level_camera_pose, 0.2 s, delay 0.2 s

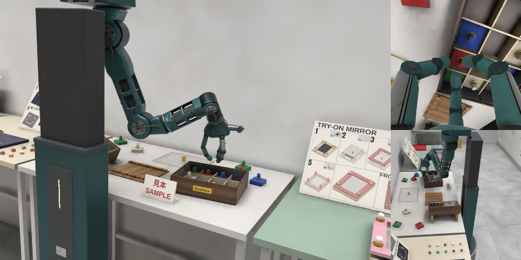R 105 430 1375, 3 100 7, -54 8 -84, 24, tips 0 -20 152, 18 10 153, -17 10 153. Base. Camera 538, 1 23 97, 100 -6 0
R526608594503600507446508416024t500500500i500500500m500500500 B500500500

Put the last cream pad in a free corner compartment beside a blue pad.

R510607611500600506468506405024
